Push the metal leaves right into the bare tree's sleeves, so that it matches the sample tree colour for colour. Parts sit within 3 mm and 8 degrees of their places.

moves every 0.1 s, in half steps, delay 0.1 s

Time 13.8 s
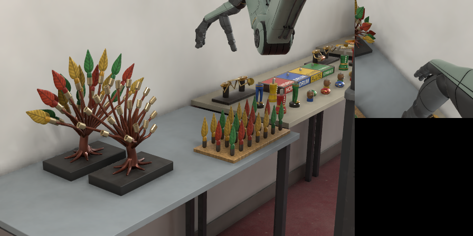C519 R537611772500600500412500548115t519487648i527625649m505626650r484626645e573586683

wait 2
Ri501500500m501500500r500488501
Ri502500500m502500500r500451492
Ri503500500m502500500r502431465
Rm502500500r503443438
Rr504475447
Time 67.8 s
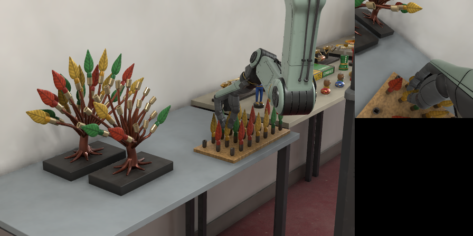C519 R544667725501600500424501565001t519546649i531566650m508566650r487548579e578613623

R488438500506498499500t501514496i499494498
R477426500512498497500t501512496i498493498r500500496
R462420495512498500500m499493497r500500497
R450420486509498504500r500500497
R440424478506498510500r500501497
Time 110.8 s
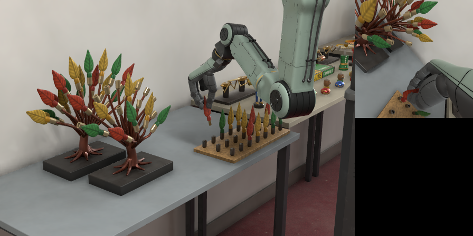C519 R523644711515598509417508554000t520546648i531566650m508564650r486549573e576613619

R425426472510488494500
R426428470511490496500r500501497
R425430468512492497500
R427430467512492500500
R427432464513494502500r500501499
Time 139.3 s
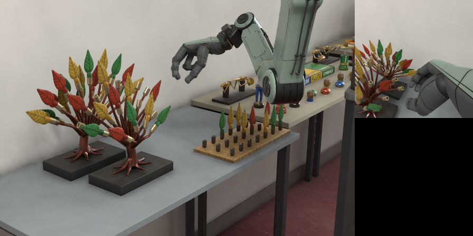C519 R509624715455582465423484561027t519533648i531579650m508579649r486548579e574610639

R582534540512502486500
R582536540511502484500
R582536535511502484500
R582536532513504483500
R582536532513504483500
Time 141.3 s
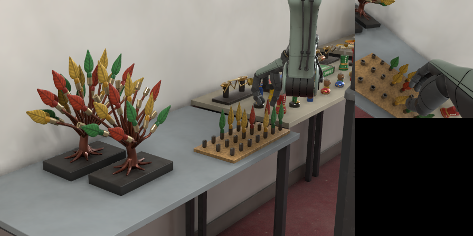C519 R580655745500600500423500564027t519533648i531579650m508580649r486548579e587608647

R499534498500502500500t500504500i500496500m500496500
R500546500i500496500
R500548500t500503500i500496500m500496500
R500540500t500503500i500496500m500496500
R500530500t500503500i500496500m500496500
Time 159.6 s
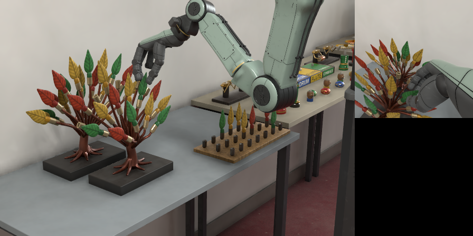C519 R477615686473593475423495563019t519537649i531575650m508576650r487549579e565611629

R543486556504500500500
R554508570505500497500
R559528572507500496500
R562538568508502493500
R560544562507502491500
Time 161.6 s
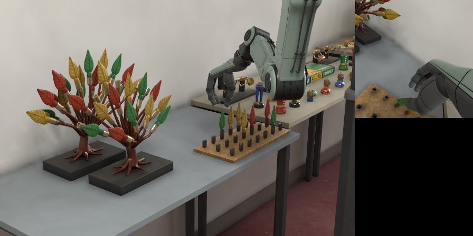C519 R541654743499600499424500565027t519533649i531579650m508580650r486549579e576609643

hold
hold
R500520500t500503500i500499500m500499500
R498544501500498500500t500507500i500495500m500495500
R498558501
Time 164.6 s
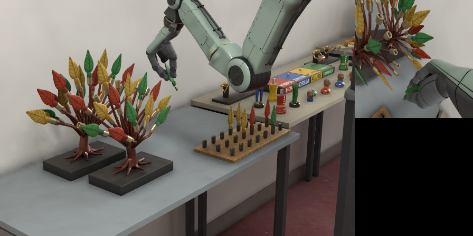C519 R494620717534593510413527541001t520547649i531567650m509567650r486551568e549603648

R426446446508496502500
R425446445509498504500
R427448444509500507500
R427452444508500509500
R426456442509500511500
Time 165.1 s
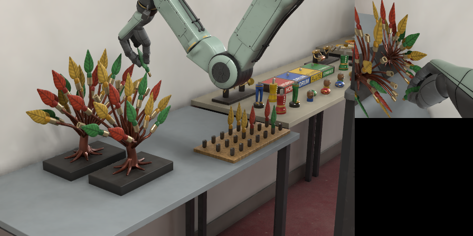C519 R473605702531593519411521541001t520547649i531567650m509567650r486551568e537599644

R423458441509502511500
R423462441507502512500
R422466440508504514500
R423474437508506514500
R422484432508506514500
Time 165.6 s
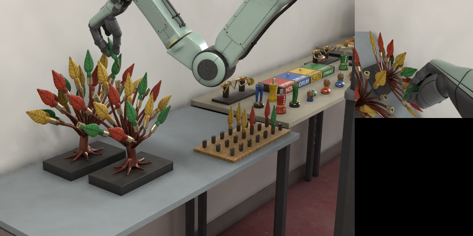C519 R451594686521594526411508545001t520547649i531567650m509567650r486551568e525595636

R426494428508506514500
R440514419509510507500
R457534416510514501500
R479552422514516496500
R499560433516516492500
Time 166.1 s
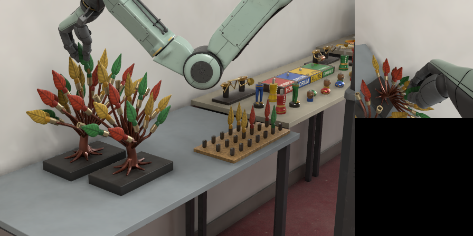C519 R433595665517593533415497553001t520547649i531567650m509567650r486551568e519593623

R507548454516512492500
R509530476513508495500
R507514491505504497500
hold
hold
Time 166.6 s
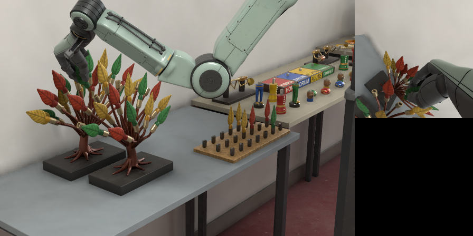C519 R434606654525587542421494561001t520547649i531567650m509567650r486551568e522596614

hold
R500500500
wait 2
R501502502499500498500
R504506502496496498500
R507506503495494496500
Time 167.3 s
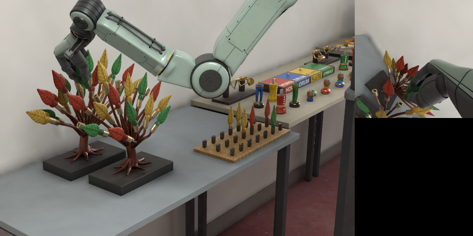C519 R434606654526587541421495561001t520547649i531567650m509567650r486551568e521596614

R509506504495494496500
R507508503495496496500
R505510504
R502508503
R504508502
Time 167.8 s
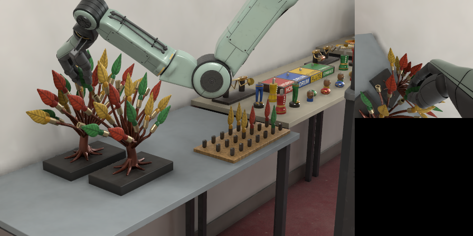C519 R436609655528588539418500558001t520547649i531567650m509567650r486551568e523597615

R505508504
R505510504
R503510505
R503510505
R505510504
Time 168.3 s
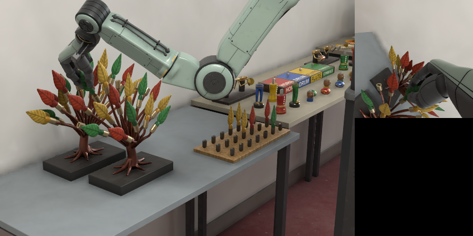C519 R437611656527588539418500558001t520547649i531567650m509567650r486551568e524598616

R505510504
R503508505
R503508505
R502508503
R501506502
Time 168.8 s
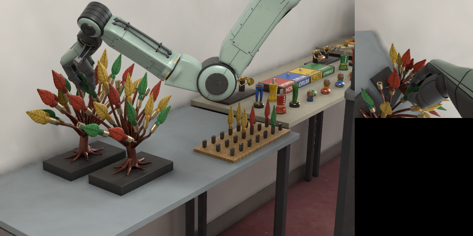C519 R438614657527588539418500558001t520547649i531567650m508567649r486551568e526599616

hold
hold
R504504502t501506498i499496499m499497499
Rt500501500i500499500m500499500
R503504501t500499500i500501500m500501500
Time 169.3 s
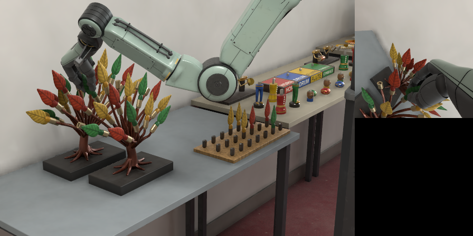C519 R438614657527588539418500558001t520547649i531567650m508567649r486551568e526599616

hold
Ri500501500m500501500
Rt500499500i500501500m500501500
Rt500496500i500504500m500504500
Rt500495500
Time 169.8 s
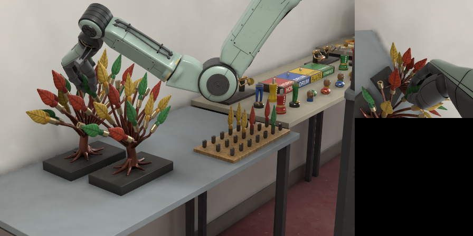C519 R438614657527588539418500558005t519544649i531569650m508569650r486551568e527599616

R499498498t500499500i500500499m500501500r500499503
R493482492t500497500i500502500m500502500r500498507
R487460487t500495500i500505500m500506500r500497508
R490440492493500504500t500492500i500508500m500508500r500499507
R498426504485502506500r500499505
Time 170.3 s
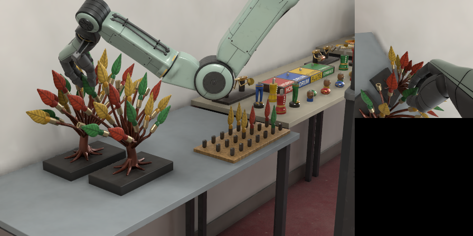C519 R437608655527588539418500558018t519538649i531575650m508575649r487549575e524598616

R515418528481504507500t500496500r500500503
R534418552479504508500
R549440573481502504500
R559470583487500498500
R563498586490496494500
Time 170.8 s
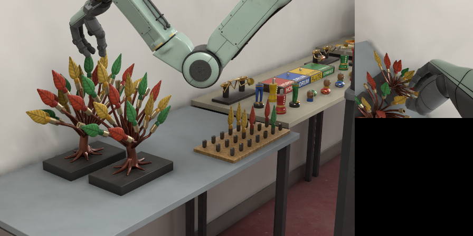C519 R444590667522595523419505559027t519533649i531579650m508580650r486548579e518593625

R564518583490496492500
R566532579492496491500
R569538576492494491500
R569542573491494489500
R570544570489496490500
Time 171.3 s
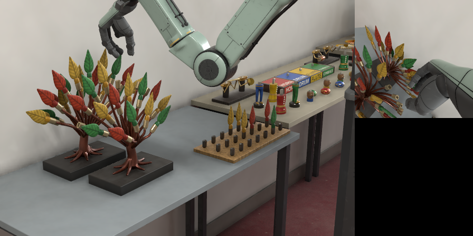C519 R463597690529595515417516554027t519533649i531579650m508580650r486548579e527596639

R572548566488496491500
R575546563488496491500
R576546561487498494500
R577548559486498497500
R579548558487498498500
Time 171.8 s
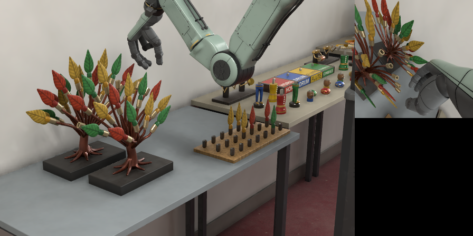C519 R484610707535593504417529548027t519533649i531579650m508580650r486548579e539599648

R581548557487500498500
R581546557488500500500
R582546556490500503500
R585546552491502505500
R586544551492502507500
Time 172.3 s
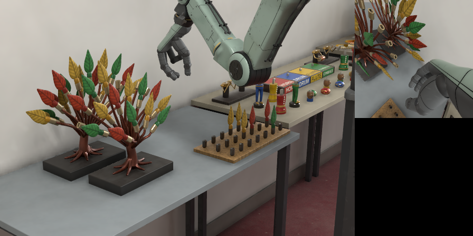C519 R507623723534594493417534544027t519533649i531579650m508580650r486548579e552601654

R586544551496502509500
R586544551497504511500
R587544548498506513500
R589544547501508513500
R590544546504510514500
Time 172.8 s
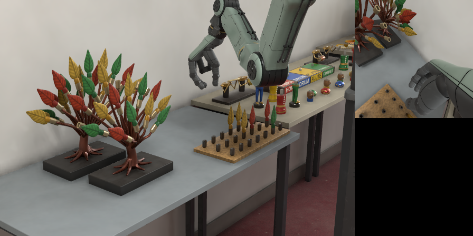C519 R531636737524596488415527546028t519533649i531579650m508580650r486548579e565603657

R592542545506510515500
R593542542508512514500
R592542541511514514500
R589540540514514515500
R586536535514516512500
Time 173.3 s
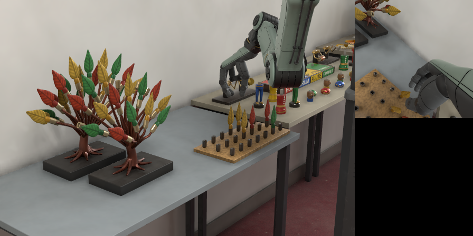C519 R556648749508599492418511556028t519533649i531579650m508580650r486548579e578604657

R569528526512514509500
R545520517509510507500
R521508508
R505502501
R498500501502500499500
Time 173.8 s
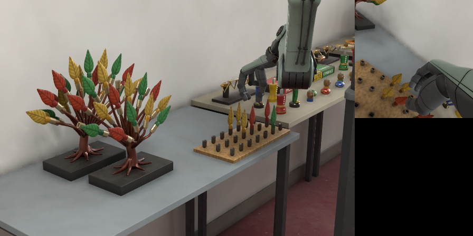C519 R569654755500600499423500564028t519533649i531579650m508580650r486548579e584604655

hold
R500500500t500503500i500499500m500499500
R501518497t500506500i500496500m500496500
R501540495t500506500i500496500m500496500
R500558496t500505500i500495500m500495500
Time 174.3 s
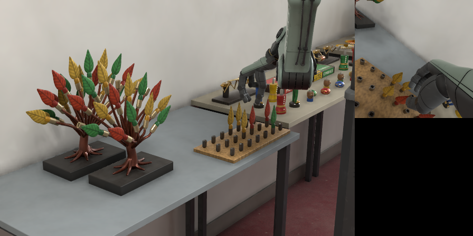C519 R569657755500600500423500564021t519537649i531577650m508577650r486548579e584605655

R499566498503502501500t500505500i500495500m500495500
R500560500t500505500i500495500m500495500
R502544499500500500500t500505500i500495500m500495500
R500522500t500505500i500495500m500495500
Rt500505500i500495500m500495500
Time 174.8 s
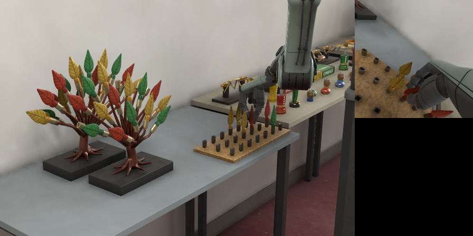C519 R569671755500600500424500565007t520544649i531570650m508570650r486548579e584605654

R499500498t500500499i500495500m500495500
Rt500502499i500499500m500499500
Rt500507498i499498499m500499499
Rt501512496i499497498m499498498r500500497
R500490500t501513496i499495498m499496498
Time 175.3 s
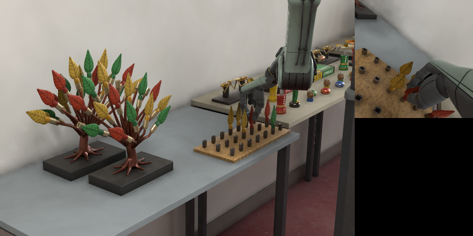C519 R569672754500600500424500565002t519545649i531566650m508567650r486548579e584605654

R500470500r500500496
R498448501502498499500t501510497m500495498r500500497
R493430500502496499500r500500497
R483418499503496501500r500501497
R465414495504494502500
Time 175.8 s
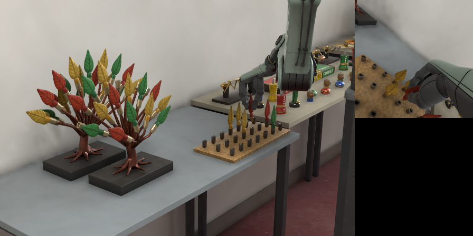C519 R568659755500600502422499563001t519546648i531567650m508567650r487549573e584605653

R449418489500492504500r500501497
R435426481497494507500
R426436474493494509500r500501497
R422446467490496511500
R420452464488498512500
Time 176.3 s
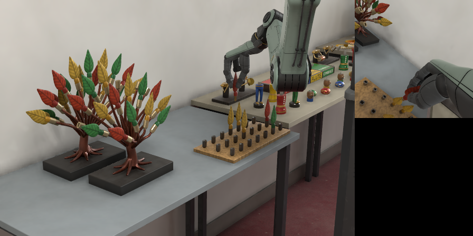C519 R553640750496600501419496559001t519546648i531566650m508567650r486550570e580606653

R419458462487498513500r500501499
R418460460487496513500
R417462459487496513500
R418462456487498513500
R418462456487500513500
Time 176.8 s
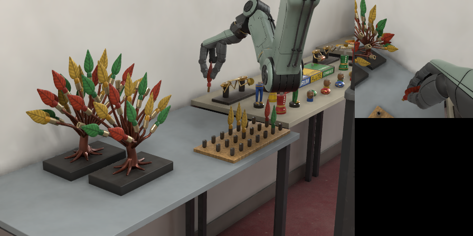C519 R528627737484598488418494557001t519546648i531566650m508567650r486552568e575606652

R419464455487500513500
R419466455488498512500
R418466453488498512500
R418464453487500513500
R420464452487502513500
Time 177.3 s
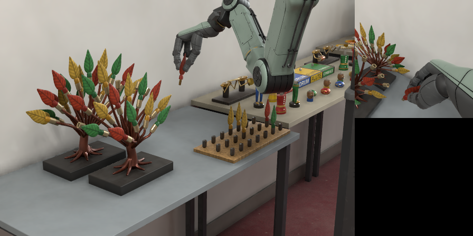C519 R505616724474594477419492558001t519546648i531566650m508567650r486552568e569606650

R422466451487504510500
R424468450487504510500
R426472451487506510500
R438478458486508508500
R455486471489510504500
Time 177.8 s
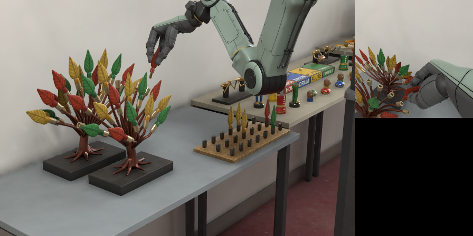C519 R483607710465588467422493562001t519546648i531566650m508567650r486552568e562606648

R474492483492508502500
R490496492
hold
R500500500500500500500
hold
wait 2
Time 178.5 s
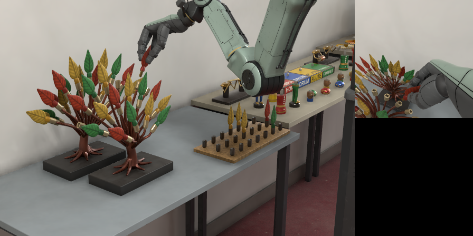C519 R478606706462585464425495566001t519546648i531566650m508567650r486552568e560606646

R500502500
R501506497502500499500
R500508493502498499500
R500508493
R499508494502498499500
R497510495
